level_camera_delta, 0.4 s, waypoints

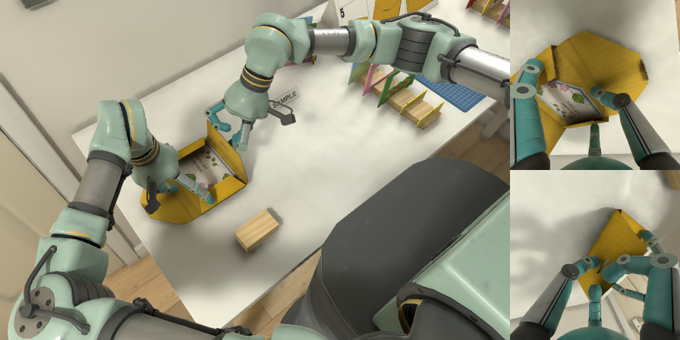R -57 640 481, -35 90 -26, -72 -43 -55, 10, tips 0 0 147, 17 10 108, -17 10 108. L -176 676 393, 14 98 10, -78 17 -60, 99, tips 0 0 146, 75 -43 145, -74 -44 144. Base. Camera 1496, -1 84 54, 100 1 0

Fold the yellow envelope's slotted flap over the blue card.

R484502488500500500501t500500500i500500500m500500501 L500500500500500500503i503498498m499501501 B500500500
